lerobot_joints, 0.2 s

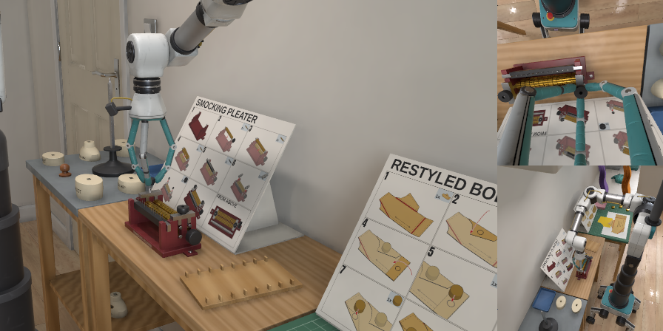R joints 92 1 -116 95 -91 64 -147, 354 132 112, 0 0 -100, 48 88 0, 19, tips 0 -14 198, 14 9 199, -14 9 199. Torso joints 456. Camera 4 -1041 500, 44 85 -28, 89 -45 3
{"j1.pos": 91.9, "j2.pos": 1.1, "j3.pos": -116.4, "j4.pos": 95.4, "j5.pos": -91.2, "j6.pos": 63.8, "j7.pos": -147.0, "grip.pos": 11, "thumb_x.pos": 0.0, "thumb_y.pos": -14.4, "thumb_z.pos": 198.0, "index_x.pos": 14.1, "index_y.pos": 8.6, "index_z.pos": 198.8, "middle_x.pos": -13.7, "middle_y.pos": 8.8, "middle_z.pos": 198.7, "t1.pos": 456.2}

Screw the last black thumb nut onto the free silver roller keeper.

{"j1.pos": 91.7, "j2.pos": 1.2, "j3.pos": -116.6, "j4.pos": 95.4, "j5.pos": -91.5, "j6.pos": 63.6, "j7.pos": -146.9, "grip.pos": 13, "thumb_x.pos": 0.0, "thumb_y.pos": 8.6, "thumb_z.pos": 189.0, "index_x.pos": -20.9, "index_y.pos": -11.3, "index_z.pos": 180.8, "middle_x.pos": 20.2, "middle_y.pos": -10.2, "middle_z.pos": 180.8, "t1.pos": 456.2}
